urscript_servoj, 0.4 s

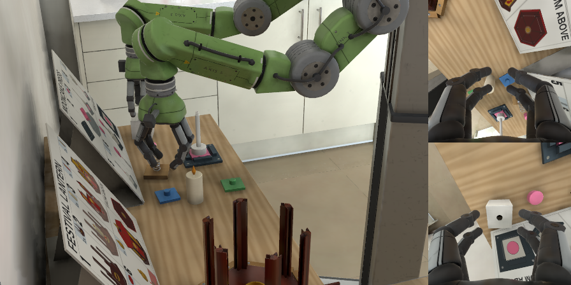R joints -9 18 26 53 140 119 52, 577 -115 91, 0 0 -100, -13 99 0, 67, tips 19 -42 147, 18 41 146, -18 42 146, -18 -42 146. L joints 15 -31 62 79 124 143 -76, 403 285 151, 0 0 -100, 100 -8 0, 27, tips 18 21 146, 18 -22 146, -18 -21 146, -18 21 146. Torso joints 813. Base. Camera 108 1306 721, 16 -88 -45, -99 -17 -3
servoj([-0.1635, 0.3101, 0.4534, 0.9259, 2.4393, 2.0759, 0.9023]) # right
rq_move(119) # right
set_thumb([0.019, -0.042, 0.147]) # right
set_index([0.018, 0.041, 0.146]) # right
set_middle([-0.018, 0.042, 0.146]) # right
set_ring([-0.018, -0.042, 0.146]) # right
servoj([0.2671, -0.5348, 1.0906, 1.3703, 2.1702, 2.4877, -1.3191]) # left
rq_move(200) # left
set_thumb([0.018, 0.021, 0.146]) # left
set_index([0.018, -0.022, 0.146]) # left
set_middle([-0.018, -0.021, 0.146]) # left
set_ring([-0.018, 0.021, 0.146]) # left
set_torso([0.813])
set_base([0.000, 0.000, 0.0000])

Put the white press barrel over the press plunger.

servoj([-0.1648, 0.3585, 0.3692, 0.8827, 2.5031, 1.9572, 0.9673]) # right
rq_move(118) # right
set_thumb([0.019, -0.042, 0.146]) # right
set_index([0.018, 0.042, 0.146]) # right
set_middle([-0.018, 0.041, 0.146]) # right
set_ring([-0.018, -0.041, 0.146]) # right
servoj([0.2669, -0.5338, 1.0902, 1.3695, 2.1702, 2.4876, -1.3189]) # left
rq_move(201) # left
